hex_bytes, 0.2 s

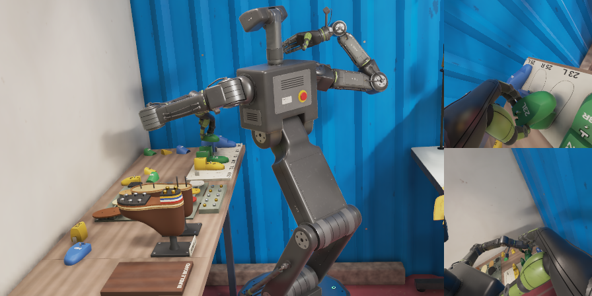R 287 209 2119, -66 40 -63, -71 -8 69, 96, tips 15 -12 123, 21 106 124, 4 106 125, -13 107 122, -28 104 102. L -130 579 2181, -23 96 13, -51 0 -86, 41, tips 15 -18 124, 24 -75 125, 7 -73 125, -10 -43 55, -22 -41 51. Base. Camera 694, -3 29 96, 100 9 0

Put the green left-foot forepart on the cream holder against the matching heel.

80080080080080080000080080080080080080080080080080080080080080080087D7C37C5783800627B9E800800800800800800800800800800800800800800800800800800
